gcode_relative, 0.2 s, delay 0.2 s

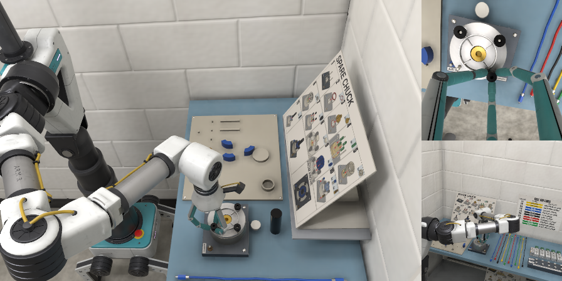R 481 -304 86, 0 1 -100, -32 -95 -1, 17, tips 0 -15 199, 13 7 200, -13 8 200. Base. Camera 591 -821 1073, -10 64 -76, 99 5 -9

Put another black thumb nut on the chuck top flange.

G91 G1 X0.0 Y0.0 Z0.0 A0.0 B0.1 C23.7 S20.0
